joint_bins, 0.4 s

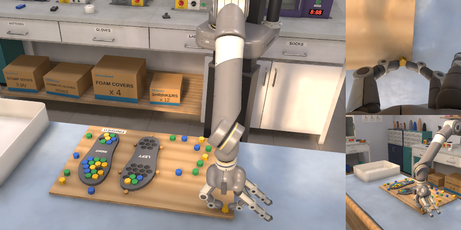R joints -23 71 2 63 -9 53 -102, 677 309 32, -3 9 -100, -31 95 10, 13, tips 0 -21 159, 30 125 157, 0 15 160, -30 124 157. Torso joints 881. Base. Camera 1385 535 862, -71 -42 -56, -52 86 1

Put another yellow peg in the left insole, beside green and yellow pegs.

128 126 128 129 128 129 128 19 128 126 128 128 125 130 128 128 127 128 126 130 128 128 128 128
